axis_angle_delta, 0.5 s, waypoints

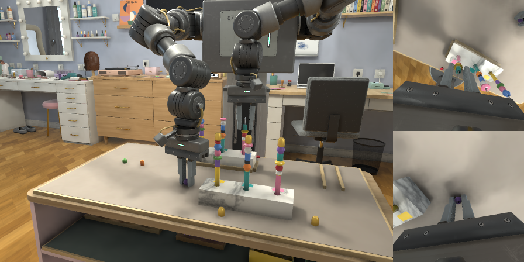R 597 -147 26, -1 0 -100, -40 -92 1, 16. L 431 2 146, 0 0 -100, 9 -100 0, 24. Base. Camera 1315 2 355, -95 -16 -25, -17 99 0

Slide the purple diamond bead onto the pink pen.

right position: -8.9 7.8 13.9; rotation: 0.68 -0.73 -0.05 0.1; gripper: 1.3
left position: 12.2 9.4 6.4; rotation: -0.48 -0.78 0.42 0.2
base: 0.0 0.0 0.0
